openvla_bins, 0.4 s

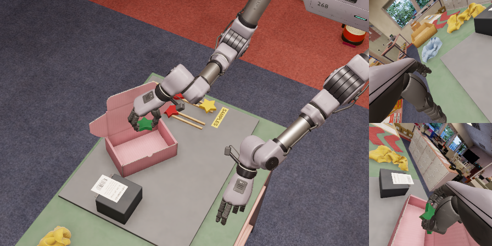R -133 9 1785, -9 64 76, -97 13 -23, 35, tips 15 20 124, 23 72 125, 5 69 125, -12 43 56, -28 40 51. L 143 269 1714, -6 63 77, 45 -67 58, 96, tips 15 12 123, 26 -105 124, 5 -106 125, -11 -40 66, -27 -37 59. Base. Camera 1595, 6 -63 -77

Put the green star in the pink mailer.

120 154 165 131 132 123 55 128 128 128 128 128 128 128 128 128 128 128 128 128 128 128 128 128 128 128 128 128 255 128 128 128 128 128 128 128 128 128 128 128 128 128 128 128 128 128 128
